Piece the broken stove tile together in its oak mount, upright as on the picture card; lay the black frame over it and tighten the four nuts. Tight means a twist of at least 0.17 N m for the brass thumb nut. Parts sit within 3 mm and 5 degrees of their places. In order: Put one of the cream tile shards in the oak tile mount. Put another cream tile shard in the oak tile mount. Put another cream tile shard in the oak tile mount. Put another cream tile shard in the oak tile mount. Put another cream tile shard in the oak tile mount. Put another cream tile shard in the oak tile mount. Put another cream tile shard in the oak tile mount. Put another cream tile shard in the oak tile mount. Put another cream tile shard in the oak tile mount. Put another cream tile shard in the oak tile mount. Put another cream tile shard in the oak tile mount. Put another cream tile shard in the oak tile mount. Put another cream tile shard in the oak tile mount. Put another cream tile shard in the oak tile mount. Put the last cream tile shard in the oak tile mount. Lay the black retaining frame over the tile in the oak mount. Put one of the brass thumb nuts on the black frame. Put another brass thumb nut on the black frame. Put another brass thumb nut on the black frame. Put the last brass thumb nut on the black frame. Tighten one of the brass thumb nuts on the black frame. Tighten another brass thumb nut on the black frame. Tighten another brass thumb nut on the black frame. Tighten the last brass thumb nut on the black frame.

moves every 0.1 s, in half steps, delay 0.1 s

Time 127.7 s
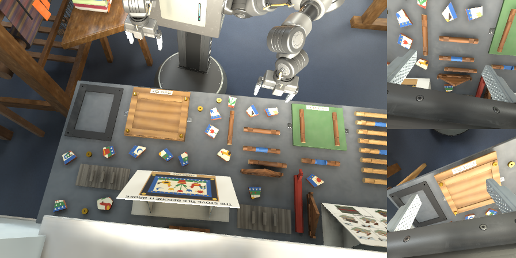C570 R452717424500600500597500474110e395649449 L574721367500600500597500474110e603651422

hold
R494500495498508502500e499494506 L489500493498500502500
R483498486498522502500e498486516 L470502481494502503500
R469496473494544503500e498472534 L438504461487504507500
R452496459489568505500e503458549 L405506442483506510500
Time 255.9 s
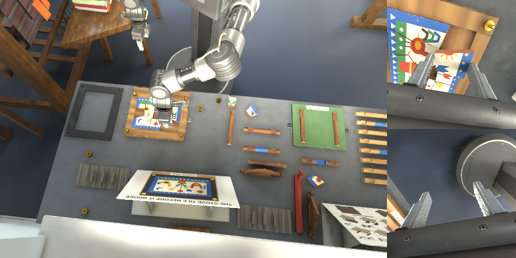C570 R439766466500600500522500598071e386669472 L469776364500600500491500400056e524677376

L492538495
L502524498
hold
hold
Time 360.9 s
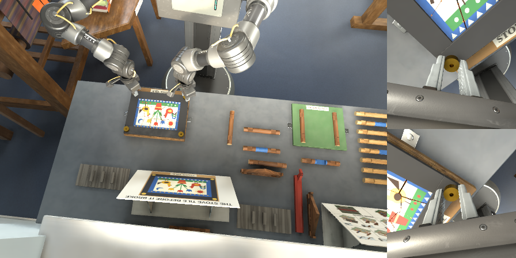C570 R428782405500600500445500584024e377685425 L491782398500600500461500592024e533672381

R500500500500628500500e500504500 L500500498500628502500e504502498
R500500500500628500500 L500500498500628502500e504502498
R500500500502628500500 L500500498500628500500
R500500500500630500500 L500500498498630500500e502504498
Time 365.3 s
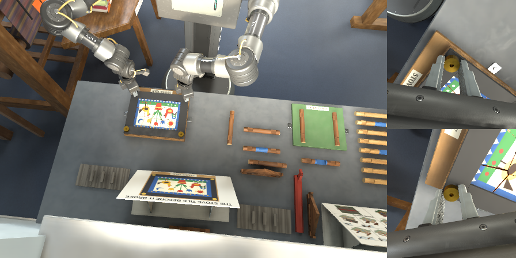C570 R428783405500600500541500409024e381679422 L490783398500600500522500402024e541687377

R500500500500630500492 L502498498500630500500
R500500500500630500500 L502498498498630500490
R500500500500630500500e496508504 L502498498498630500500e487470507
R500500500500628500500 L502498498498628500500
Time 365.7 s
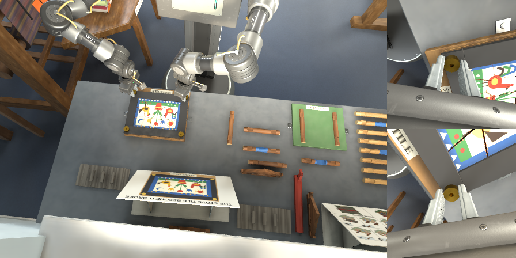C570 R428783405500600500455500411024e379681423 L490783398499600501438500422024e539682377

R500500500500628502500 L502498496498628500500
R500500500500628502500 L502498496498628500500e485468509
R500500500500628500500 L500498496498628500500
R500500500500630500500e496504504 L500498496498630500500
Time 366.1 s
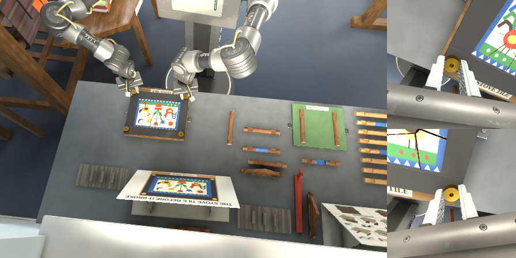C570 R428783405500600500403500477024e379683423 L491783398500600501400500498024e536677379

R500500500500628500500 L500498496498628500500
R500500500500630500500 L500498496498630502500e496488504
R500500500500628500500 L498498496498628502500
R500500500500628500500 L498498498498628502500e500500500
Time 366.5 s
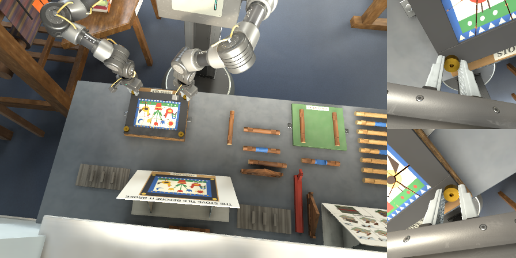C570 R428783405500600500421500561024e378685424 L491783398500600500435500576024e534672380

R500500500500628500500 L498498498500628500500
R500500500500630500500e500506500 L498498498500630500500e500502500
R500500500500630500500 L498498498500628500500e506502497
R500500500500630500500 L498498498500628502500
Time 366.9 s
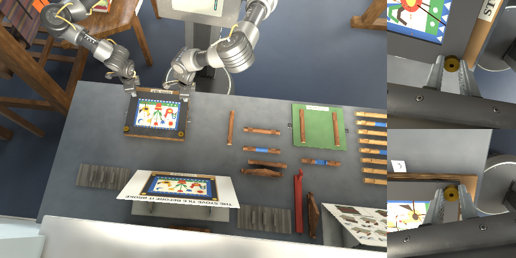C570 R428783405500600500497500600024e377687425 L491783398501600500517500599024e533672381

R500500500500628500500 L498498500500628502500e506502497
R500500500500628500500 L498498500500630502500
R500500500500630500500 L498498500500630500500e502504498
R500500500500628500500 L498498500500628500500
